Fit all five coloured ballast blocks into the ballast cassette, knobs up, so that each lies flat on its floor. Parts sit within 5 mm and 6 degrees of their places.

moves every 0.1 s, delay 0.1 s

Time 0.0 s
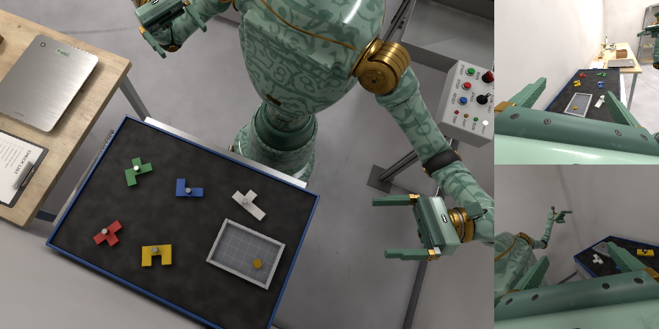C572 R461668384562507422421504439110e433734442 L565668272401512499504540591110e631713322

hold
B501497500
B504490500
B508480500
B512470500
B516461500
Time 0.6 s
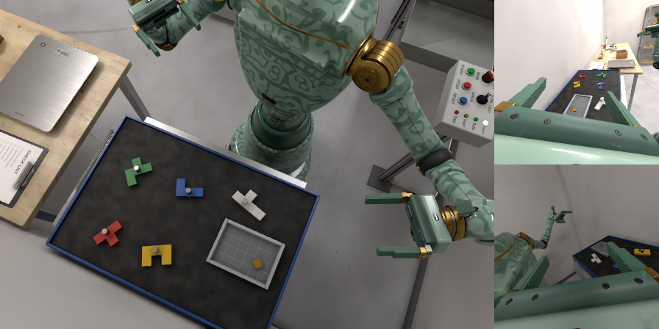C572 R455667386561507421421504439110e428734443 L560668274401511499504540591110e626713324

R498500501 L498499501 B519453499
B521446499
B522442500
B524439500
B525438499
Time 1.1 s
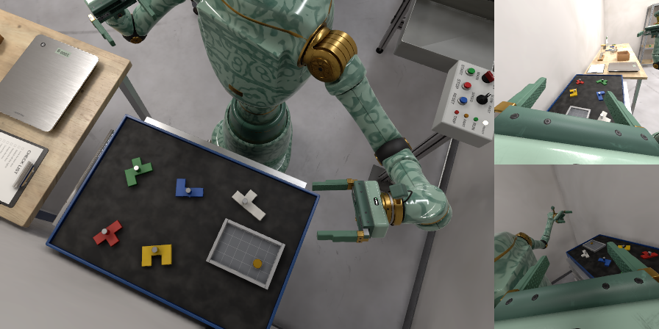C572 R426668394561507421421504439110e401734450 L530668282401512499504540591110e599713331

B525438499
B523440500
B522444500
B519451499
B516458499
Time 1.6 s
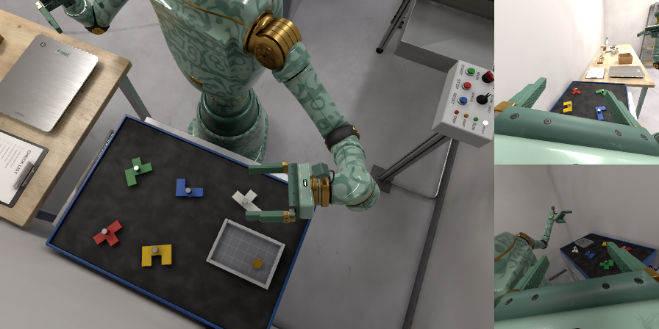C572 R392668403561507421421504439110e368734459 L496668291401512500504540591110e565713340

B513467500
B510476500
B505487500
hold
hold
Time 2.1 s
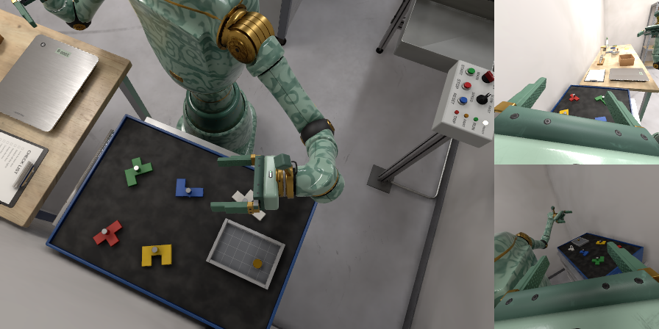C572 R378668407561507421421504439110e351734464 L482668294401512500505540591110e549713344

hold
hold
hold
hold
hold
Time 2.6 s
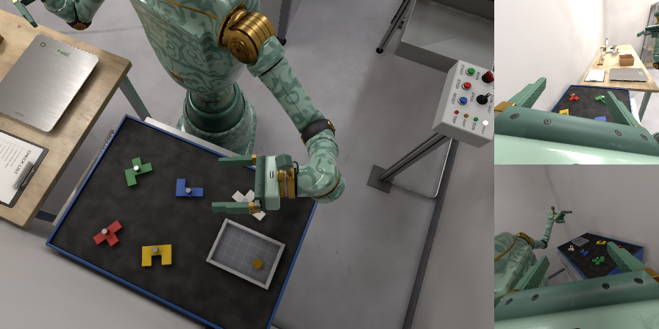C572 R379668407561507421421504439110e351734464 L483668294401512500504540591110e548713344

L494507496501499497500
L485516492502498493500
L477525488503498489500
L472532484504497486460
L469536482505496485460
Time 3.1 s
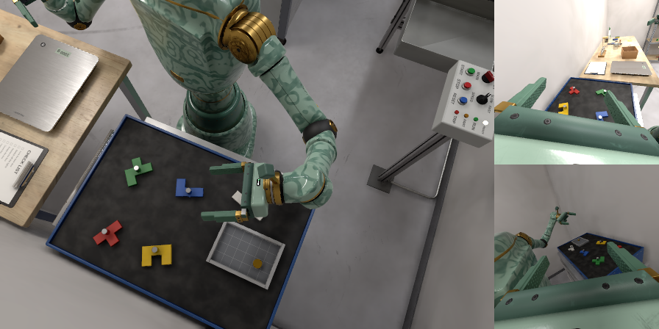C572 R379668407561507421421504439110e351734464 L475677290403524498507536593110e549711343

L469538481505495484460e494486487
L470538481505495483466e489486484
L471538482505495483500e485487482
L472537482505495483500e480490481
L473536482505495483500e474494480
